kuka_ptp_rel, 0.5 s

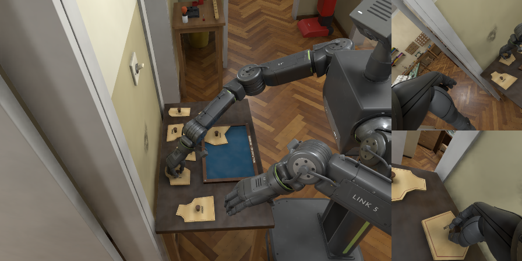R joints 70 9 -92 53 62 -39 24, 650 15 832, 0 0 -100, 85 52 0, 8, tips 12 29 105, 21 46 106, 5 51 105, -8 34 54, -18 33 49. L joints 18 109 4 127 95 -67 40, 414 339 1175, 0 0 -100, -100 0 0, 81, tips 13 10 103, 18 -89 104, 3 -90 105, -11 -90 102, -24 -88 86. Torso joints 743. Base. Camera 484 696 1806, 8 -68 -73, -100 -5 -6

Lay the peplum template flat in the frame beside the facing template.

R: PTP_REL {A1 0.54, A2 22.98, A3 2.70, A4 25.65, A5 26.16, A6 -3.67, A7 -44.36}
R: GRIP(0.0)
R: SET_ring({ring_x 0.0, ring_y 1.0, ring_z -1.1})
L: PTP_REL {A1 0.18, A2 -0.23, A3 -0.31, A4 -0.08, A5 -0.15, A6 -0.03, A7 -0.15}
